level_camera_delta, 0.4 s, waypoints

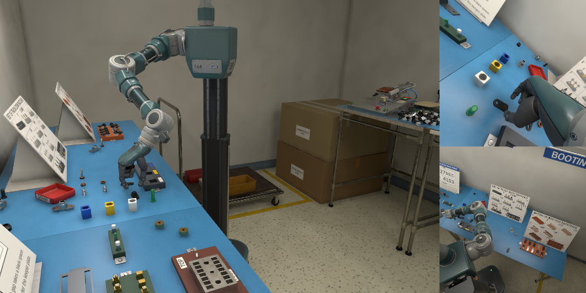R -281 448 996, 0 100 0, -89 0 -45, 17, tips 15 24 124, 15 69 125, 7 44 74, -10 40 66, -21 39 60. Base. Camera 1389, 0 30 95, 100 -1 0

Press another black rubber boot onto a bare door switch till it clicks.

R501501501500500500499t500501500i500500500m499499500r500500500l501500499 B500500500
